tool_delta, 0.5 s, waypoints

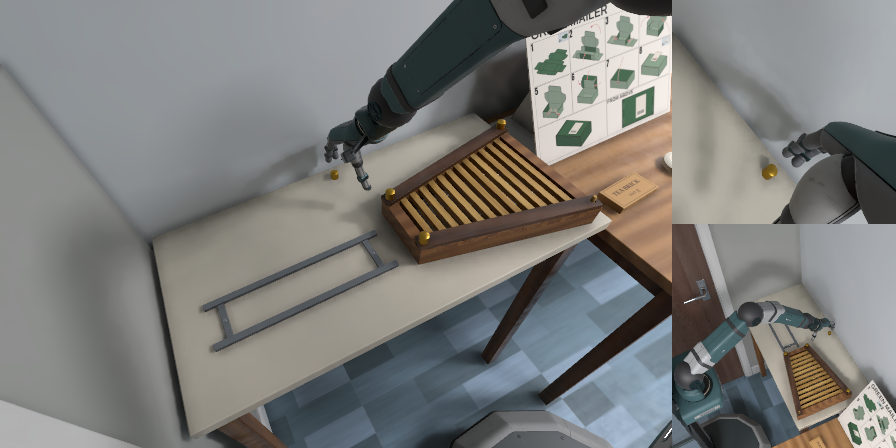R -21 535 576, 1 100 0, -59 1 81, 96, tips 15 -12 123, 24 106 124, 6 106 125. Base. Camera 594, -7 78 63, 100 9 0

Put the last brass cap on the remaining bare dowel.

R502511541499501500500t500500501i500500500m500501500 B500500500
